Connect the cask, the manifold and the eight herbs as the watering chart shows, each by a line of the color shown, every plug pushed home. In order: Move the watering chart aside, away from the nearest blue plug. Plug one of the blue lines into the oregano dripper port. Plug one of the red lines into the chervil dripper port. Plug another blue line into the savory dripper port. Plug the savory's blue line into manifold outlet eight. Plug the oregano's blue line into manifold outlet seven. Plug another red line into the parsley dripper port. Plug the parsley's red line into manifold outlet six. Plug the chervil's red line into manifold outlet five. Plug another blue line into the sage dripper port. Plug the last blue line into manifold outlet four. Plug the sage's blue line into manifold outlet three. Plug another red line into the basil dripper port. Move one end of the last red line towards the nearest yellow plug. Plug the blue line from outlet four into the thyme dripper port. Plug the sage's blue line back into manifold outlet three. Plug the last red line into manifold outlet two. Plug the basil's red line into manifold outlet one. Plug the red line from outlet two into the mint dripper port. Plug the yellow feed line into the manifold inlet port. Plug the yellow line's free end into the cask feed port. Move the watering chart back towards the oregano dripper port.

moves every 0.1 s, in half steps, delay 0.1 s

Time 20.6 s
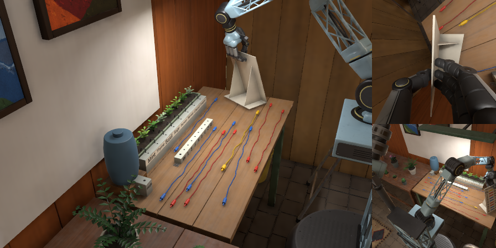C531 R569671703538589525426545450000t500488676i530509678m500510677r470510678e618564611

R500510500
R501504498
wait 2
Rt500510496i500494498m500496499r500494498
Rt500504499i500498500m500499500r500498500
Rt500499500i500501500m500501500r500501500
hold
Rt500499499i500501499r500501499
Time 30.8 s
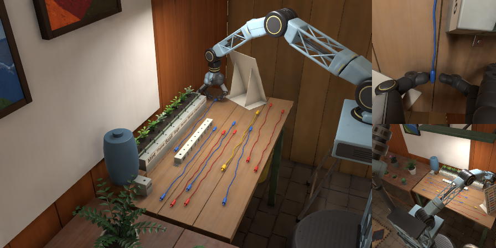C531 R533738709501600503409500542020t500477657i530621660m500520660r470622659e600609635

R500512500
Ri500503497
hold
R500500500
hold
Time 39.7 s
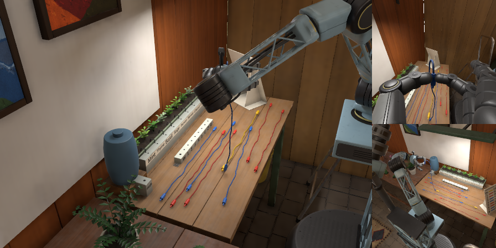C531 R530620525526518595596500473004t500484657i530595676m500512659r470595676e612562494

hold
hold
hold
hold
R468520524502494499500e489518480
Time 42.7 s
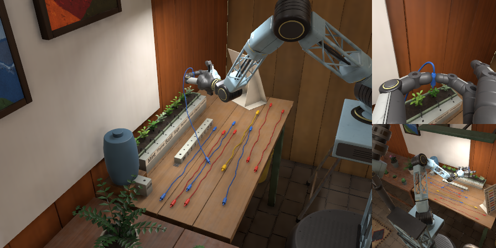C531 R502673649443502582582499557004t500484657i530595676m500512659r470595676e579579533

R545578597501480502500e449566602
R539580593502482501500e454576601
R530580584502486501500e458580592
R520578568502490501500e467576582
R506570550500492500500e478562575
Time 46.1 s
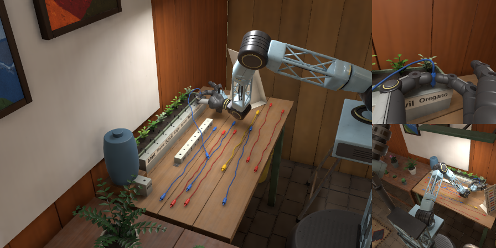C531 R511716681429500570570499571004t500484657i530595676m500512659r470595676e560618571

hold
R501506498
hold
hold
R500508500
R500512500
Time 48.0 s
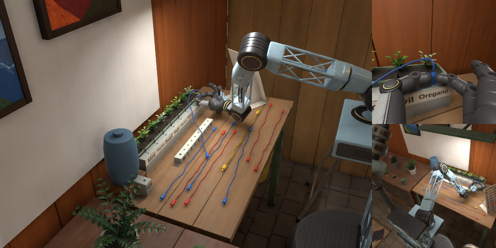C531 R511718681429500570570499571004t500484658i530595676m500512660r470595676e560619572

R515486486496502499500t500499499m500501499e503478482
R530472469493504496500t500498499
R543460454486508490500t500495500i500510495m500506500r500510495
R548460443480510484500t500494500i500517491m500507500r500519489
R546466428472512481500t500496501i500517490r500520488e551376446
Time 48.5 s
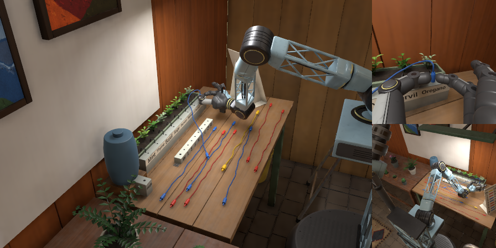C531 R516714675431506572572501569009t500481657i530597675m500514660r470597675e563610567

R543478419466512480500i500516489r500518488e561378443
R538490407463514479500i500513490r500511492
R536498400459516477500i500510493r500508494
R534504393455518476500i500506495r500505496
R532510391453520476500i500503497
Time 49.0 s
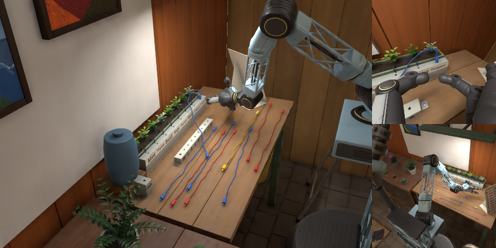C531 R527710654442538572580507560019t500477658i530621660m500520660r470622660e578580554

R533512389452520478500e566428438
R535512387452522480500e558444431
R533512395457522483500e546460428
R529510408463522485500e535478431
R526510420467520486500e521494421
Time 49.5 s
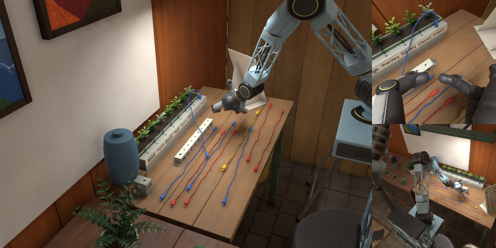C531 R536713626463572559590513541019t500477658i530624657m500520660r470625657e594562539

R524506424468520488500
R526506426472520490500
R525506430475520493500e507518412
R528508425473522492500e510518422
R535508410467530490500e514516423
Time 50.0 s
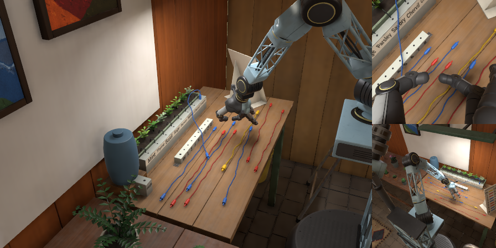C531 R543716606479588543597513521019t500477658i530624657m500520660r470625657e598563518

R540508393465534490500e519514428
R543510388465536490500e523506444
R545512388465536490500
R544510386467538492500
R543510383468536495500
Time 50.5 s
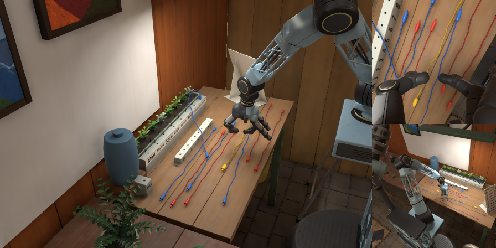C531 R554718579494598520599508488019t500477658i530624657m500520660r470625657e603565502

R543514381472534496500
R540520391476530497500
R533526403482522497500
R525536428488514499500
R514544460492508500500
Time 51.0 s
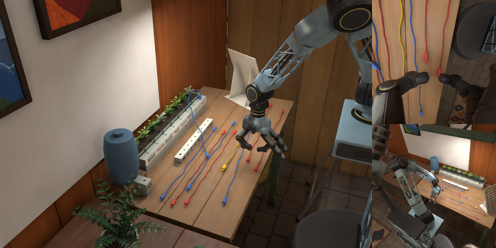C531 R564723550499600500592501460019t500477658i530624657m500520660r470625657e611562497

R507540483
R501522496
hold
hold
hold
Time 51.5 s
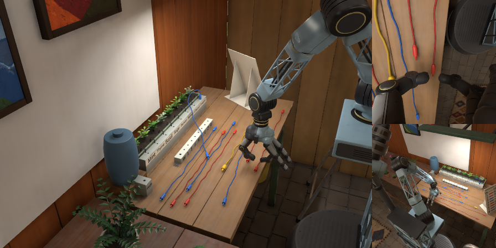C531 R566730545499600497590499457019t500477658i530624657m500520660r470625657e607564497

hold
hold
hold
R500526500e478520496
R500550500500502500500
R500554500
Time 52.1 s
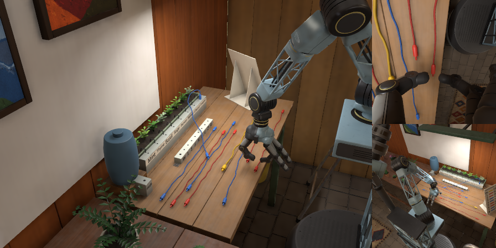C531 R566731545499600496590499457019t500477658i530624657m500520660r470625657e606565497

R500536500
R502524501
R500520500
R500512500
hold
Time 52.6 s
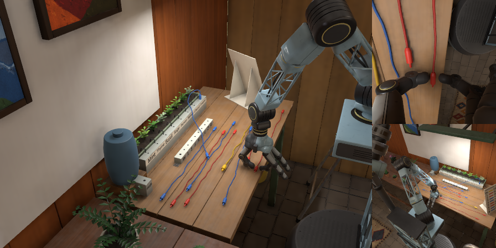C531 R566741545500600497590499456019t500478658i530624657m500520660r470625657e598572498

hold
Rm500501501
Rt500501501m500499501
Rt500504501m500496501
hold
Rt500504500m500495500
Rt500504500m500495500
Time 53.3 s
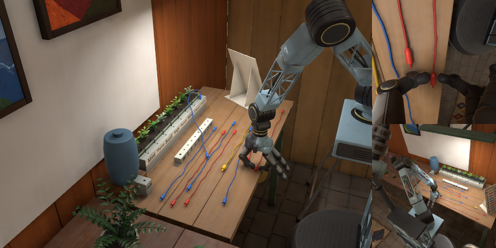C531 R566741545499600497590499456014t500480658i530624657m500517660r470625657e598572498

Rm500495500
Rt500499500m500499500
Rt500503498i500498502m500492496r500498502
Rt500508495i500496504m500485491r500494505
Rt500512493i500493506m500480487r500491508
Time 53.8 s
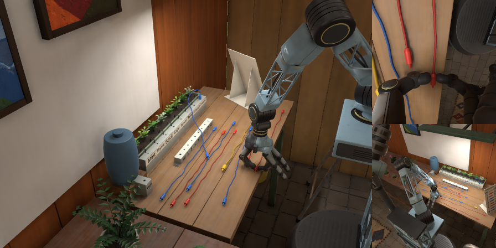C531 R566742545499600497590499456007t500482657i530624657m500513659r470624658e597572498

Ri500492506m500482488r500492507
Rt500513494i500492506m500481489r500492506
Ri500492506r500492506
Ri500492505
Ri500492505r500498501
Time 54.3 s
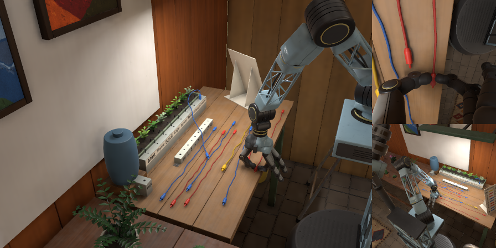C531 R566742545499600497590499456004t500484656i530612667m500512659r470609670e597572498

Ri500492505m500480488
Ri500492505
R500496500i500492504r500497502
R500488500i500491504r500495503
R500478500
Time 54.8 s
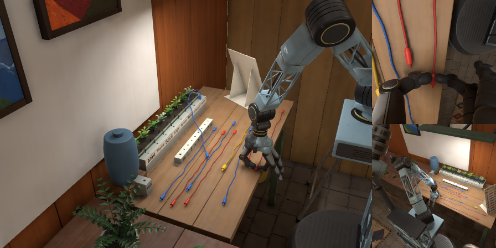C531 R566741545499600497590499456004t500484657i530600674m500512659r470606671e598572498

R502468501
R502462501
R500460500
R500474500
R500490500t500512493r500498501
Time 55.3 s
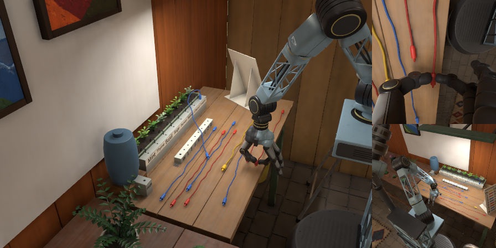C531 R566732545499600496590499456004t500484657i530595676m500512659r470603673e604566498

hold
hold
R499472504500496500500e523486494
R496444513502492501500e541470495
R487430538506484502500e541466508
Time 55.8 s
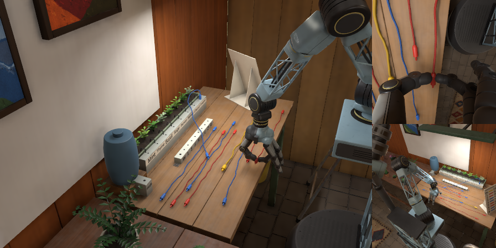C531 R566729545499600497591499458004t500484657i530595676m500512659r470601674e607565498

R474436565510474503500e525472522
R463448591513466504500e505482533
R459458605517460507500e491486539
R459468611519458508500e485490544
R459472611521456508500
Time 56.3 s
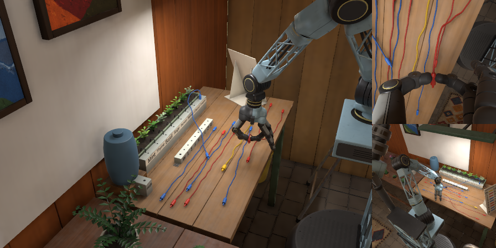C531 R558715565495600506599506484004t500484657i530595676m500512659r470601674e612557504

R461476612524456509500
R463480612526458512500
R466486607528462512500
R470488602528468512500
R476492583526474510500e495490561
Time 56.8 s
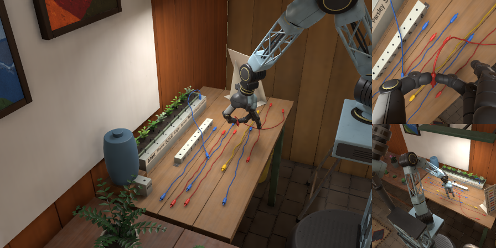C531 R549709594482596522596513523004t500484657i530595676m500512659r470601674e609554520

R478496562522482509500e495492553
R480500548519488508500e497492553
R483502545516490509500e500490563
R482500547516488509500
R477498551522488509500e503492576
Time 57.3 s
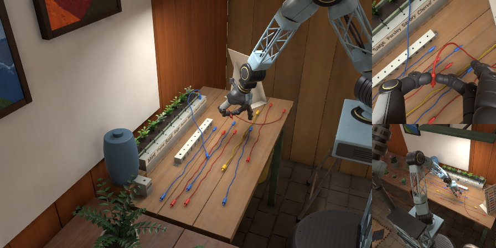C531 R543709609472589535591514539004t500484657i530595676m500512659r470601674e607552535

R467494555526490512500e495500567
R463496556528490512500e484510556
R454496564533488516500e471520550
R443494575542488521500
R435492579547490524500
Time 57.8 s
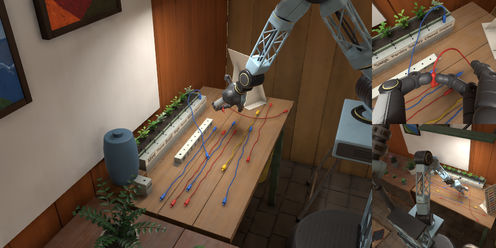C531 R533707625459575552585511551004t500484657i530595676m500512659r470601674e604553550

R433492578549492525500
R436492577551494525500
R434494574552494528500
R434498574550494529500e412604543
R436502575548494529500e427606585
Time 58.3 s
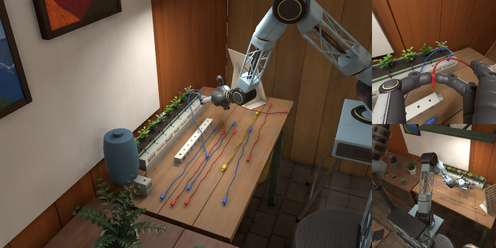C531 R516704646443537573580503560004t500484657i530595676m500512659r470601674e586570556

R443514573542496527500t500511495i500501500m500482490r500499500e435610587
R450528563535494523500t500509496i500503499m500485492r500501499
R460538543524494517500t500507497i500506498m500488494
R475542528t500504498i500508496m500492496r500504497
R487530515t500503499i500510494m500495498r500507496
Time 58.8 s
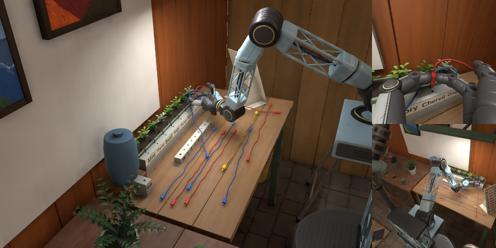C531 R503709661437504577577499564005t500484658i530600674m500512660r470602673e570596572

R496514505i500511493r500510494
Ri500510494r500509494
Ri500507495m500494497r500507495
Ri500505497
Rr500503498
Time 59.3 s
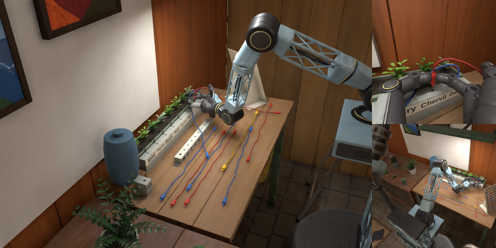C531 R502712663436503577577500564006t500483658i530613666m500513660r470613666e567601574

R500500500
hold
hold
R499508502
R499516504
R499516504502500501500
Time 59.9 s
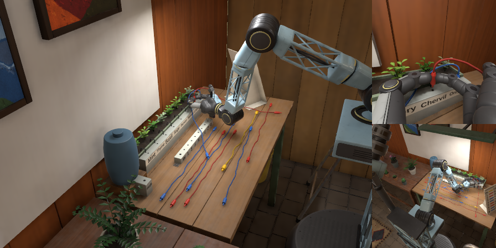C531 R502713663436503577577500564006t500483658i530616664m500513660r470615664e567602574

R499512504
R498508501
R498508501
R498508501
R500508500
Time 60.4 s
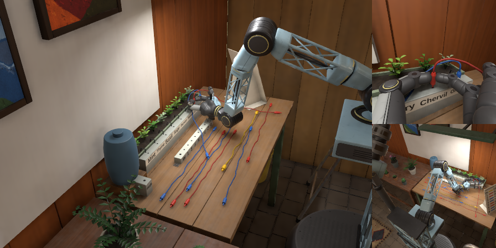C531 R502716663436502577577499564005t500483658i530616664m500512660r470615664e566605575

R502508501
R502508499t500504498i500499500m500493497
Ri500498501m500493496r500499501
R501504498t500505497i500498501m500492496r500498502
Rt500506497i500498502m500491495r500497502
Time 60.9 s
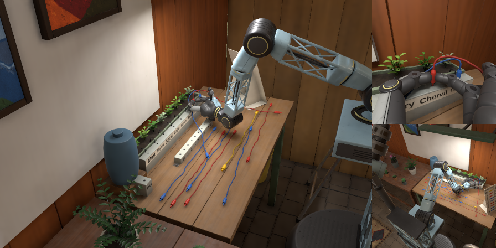C531 R502717663436502577577499564005t500483658i530614665m500512660r470615665e565607575

hold
Rt500507496i500497502m500489494r500498501
Rr500497502
Rt500508495i500497502m500488493
Ri500497502m500487493r500497502
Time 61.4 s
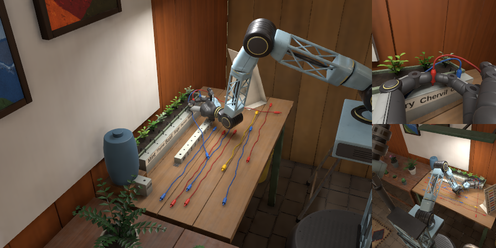C531 R502717663436502577577499564005t500483658i530611668m500512660r470611667e565607575

R500500500t500509495i500497502m500486492r500497502
R500496500
R500492500t500510494i500497502m500485491r500497502
R500488500
R500490500t500511494i500496502m500483490r500496502
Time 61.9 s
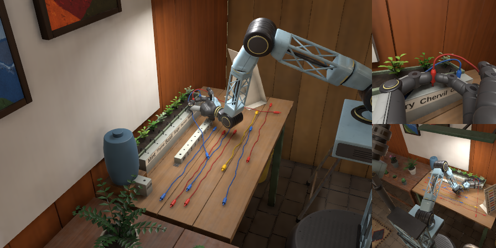C531 R502716663436502577577499564005t500483658i530607670m500512660r470607670e566606575

R500494500
Rt500512493i500496502m500482489r500496502
hold
Rt500513492i500497502m500480488r500497502
hold
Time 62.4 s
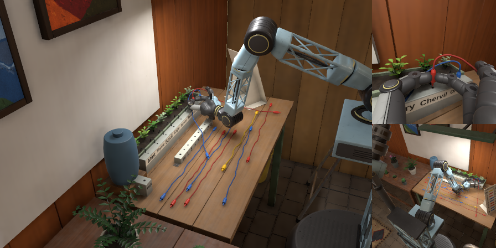C531 R502715663436502577577499564005t500483659i530603672m500512660r470602673e566605575

Rt500514492i500496502m500479487r500497502
hold
Rt500515490i500496502m500477485r500497501
hold
Rt500516490i500497501r500497501
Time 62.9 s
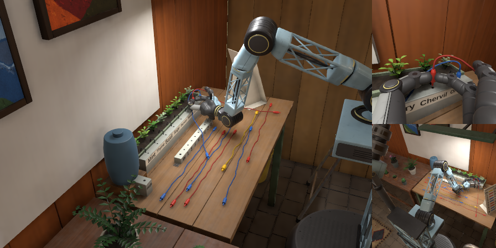C531 R502715663436502577577499564004t500484659i530598675m500512661r470598675e566605575

R500502500
R499508502
R499510504i500499501r500498501
R499510504
R498508501
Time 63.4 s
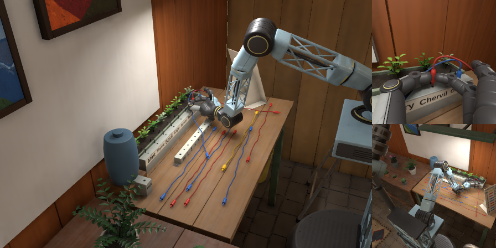C531 R502717664436502577577499564004t500484659i530596676m500512661r470596676e566606575

R500512500
R501514498
R501516498
R501514498
R501512498
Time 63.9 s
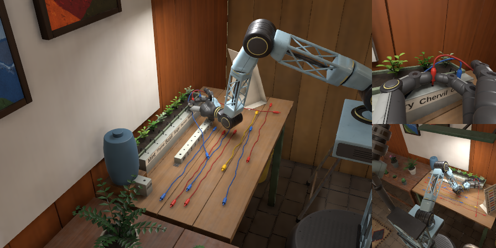C531 R502718664436502577577500564004t500484659i530595676m500512661r470595676e565608576

hold
hold
hold
hold
hold
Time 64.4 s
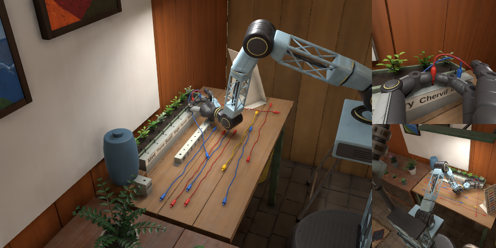C531 R502718664436502577577500564004t500484659i530595676m500512661r470595676e565608576

R501504498e498502493
R502500499e498498491
R504500495
R506500495500500500500
R506500495
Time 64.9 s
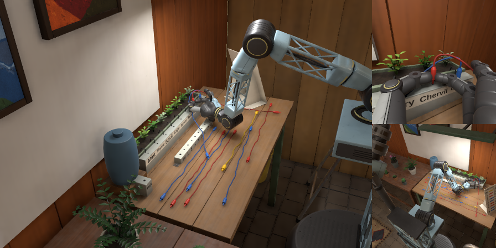C531 R502718663436503577577499564004t500484659i530595676m500512661r470595676e565608575

R506500495
hold
R501504496
R501506498
R500508500
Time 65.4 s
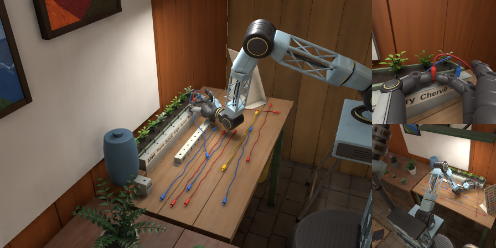C531 R503718662436502577577500564004t500484659i530595676m500512661r470595676e565607574

Ri500499500m500476484
hold
hold
hold
hold
R501500498
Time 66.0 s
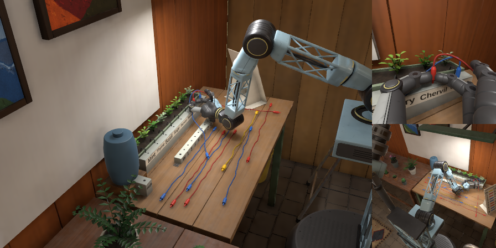C531 R503718663436502577577500564004t500484659i530594676m500512661r470595676e565608575

R501492498
R500488500
R498486499
hold
hold
